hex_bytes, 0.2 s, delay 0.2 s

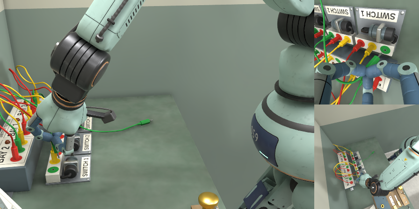R -221 386 652, -39 83 41, -39 25 -88, 1, tips 0 -8 132, 6 3 129, -7 7 133. Base. Camera 483, 0 42 91, 100 0 0

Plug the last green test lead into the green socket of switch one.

81380980C800800800FFF800800800800800800800800800800800800
